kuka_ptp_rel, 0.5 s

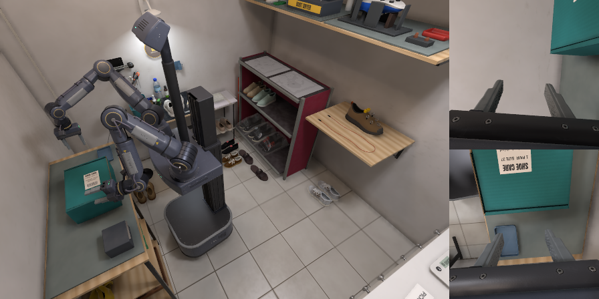R joints 34 29 43 90 -42 73 -66, 491 -292 268, 4 0 -100, 100 -8 4, 66. L joints -47 60 -52 138 -11 -86 -67, 494 104 240, 93 -34 -14, -13 5 -99, 66. Torso joints 576. Base. Camera 297 942 1094, -38 -61 -70, -83 56 -4

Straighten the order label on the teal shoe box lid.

END
